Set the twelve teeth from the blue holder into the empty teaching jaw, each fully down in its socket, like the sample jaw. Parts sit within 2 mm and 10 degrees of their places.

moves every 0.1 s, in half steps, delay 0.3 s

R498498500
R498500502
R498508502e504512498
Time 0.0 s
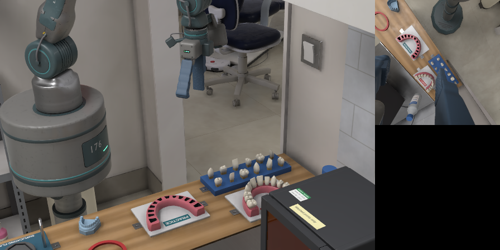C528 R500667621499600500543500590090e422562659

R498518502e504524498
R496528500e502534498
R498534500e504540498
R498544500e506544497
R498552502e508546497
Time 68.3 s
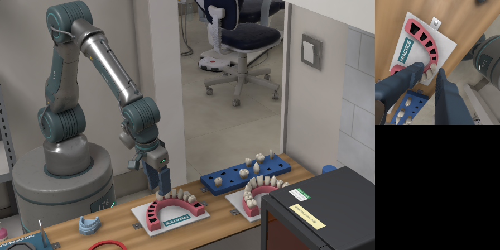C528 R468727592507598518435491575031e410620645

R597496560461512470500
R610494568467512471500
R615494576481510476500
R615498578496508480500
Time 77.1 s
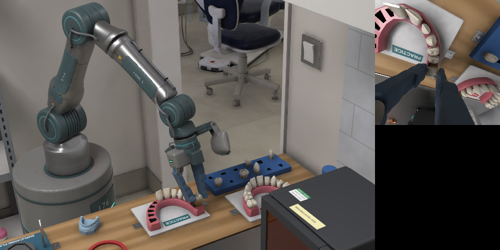C528 R500734583522595479583493555024e421623648

R500506502500500500500
hold
hold
R500498504
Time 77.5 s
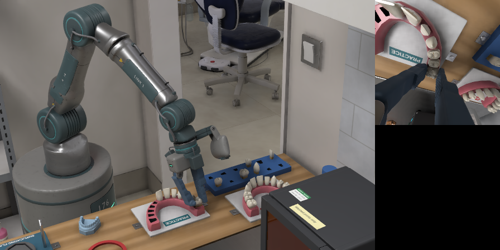C528 R500736583522595479583494555024e422623647

hold
hold
R500498504500500500510
R500498504500500500505
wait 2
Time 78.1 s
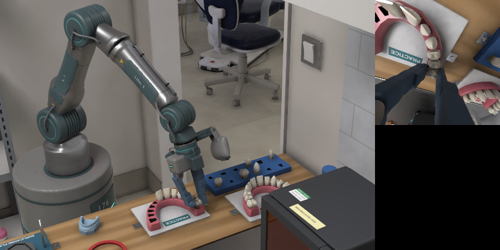C528 R500737583521595479583494556024e423624647

hold
hold
R498492502
R500484502
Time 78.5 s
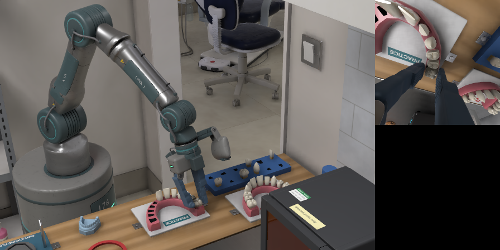C528 R500737583521595479583494556030e423624647

R500466504
R500446504
R501444506
R507460511502500498500
R525478525503500494486
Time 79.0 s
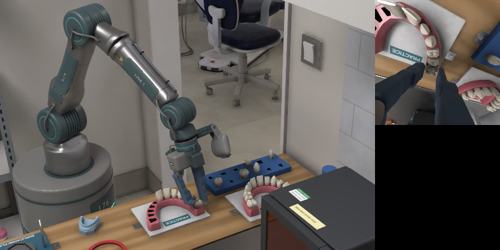C528 R500734583521595479583494556030e422623648

R543490546505500487500
R566496569504502483500
R584496589504502481500
R593498600504502483500
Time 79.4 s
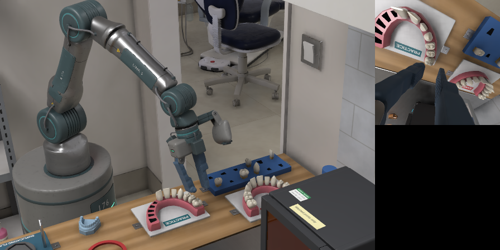C528 R503725586523595480583491555030e419621651

R596500604504502485500
R598502606511502489500
R598506608517502492500
R598508606526500495500
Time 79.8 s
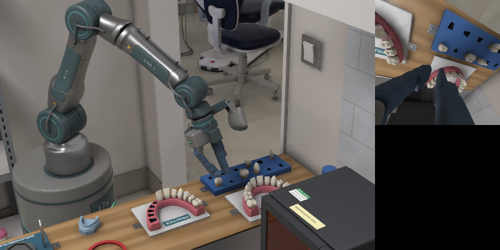C528 R520725603534592482582480554016e423621656

R594510606534498498500
R583510596538496498500
R567508581538496498500
R546502555530496497500
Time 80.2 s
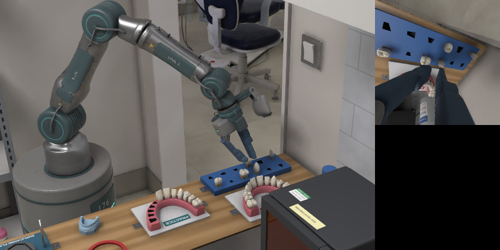C528 R541727626539592492582470549016e434626660

R525498529518496498500
R509496513510498499500
hold
R498498500
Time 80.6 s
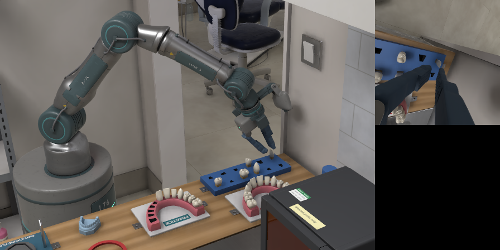C528 R556729644539591515581459542016e446634659

hold
hold
hold
hold
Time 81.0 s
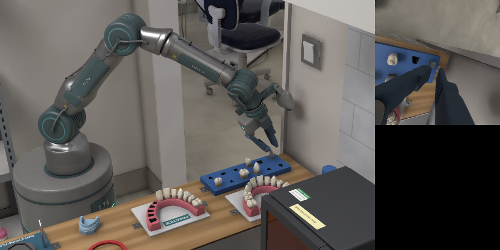C528 R558729645539590520580457541016e447635658

hold
R496498498
hold
R498496498
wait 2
R500504502
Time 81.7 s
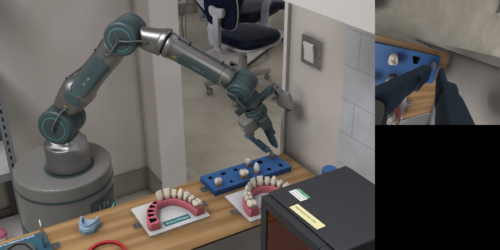C528 R557729645539590520580457541016e447635658

R504512504
R511522505
R511526505
R507526505
